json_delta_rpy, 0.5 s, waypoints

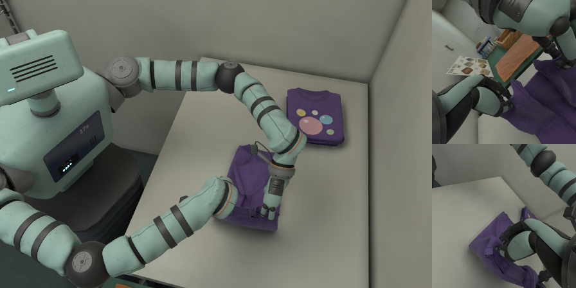R 489 119 157, 1 -2 -100, -28 96 -2, 1, tips 15 35 102, 19 49 104, 4 49 104. L 606 154 159, 1 -4 -100, -33 94 -4, 0, tips 14 -34 104, 21 -46 105, 3 -46 105. Base. Camera 736 -298 1018, -33 52 -79, 84 54 0

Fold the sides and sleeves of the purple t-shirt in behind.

{"right": {"position": {"x": -14.7, "y": 50.1, "z": 17.9}, "rotation": {"roll": -1.3, "pitch": -0.4, "yaw": 0.1}, "grip": 0.00, "thumb": {"thumb_x": 1.8, "thumb_y": 19.9, "thumb_z": -10.1}, "index": {"index_x": -2.3, "index_y": -16.0, "index_z": -7.2}, "middle": {"middle_x": 0.2, "middle_y": -7.2, "middle_z": -3.3}}, "left": {"position": {"x": -13.9, "y": 48.7, "z": 17.0}, "rotation": {"roll": -3.0, "pitch": -1.0, "yaw": -0.5}, "thumb": {"thumb_x": 2.0, "thumb_y": -25.0, "thumb_z": -13.0}, "index": {"index_x": -5.2, "index_y": 16.3, "index_z": -8.0}, "middle": {"middle_x": 1.6, "middle_y": 8.5, "middle_z": -3.8}}}
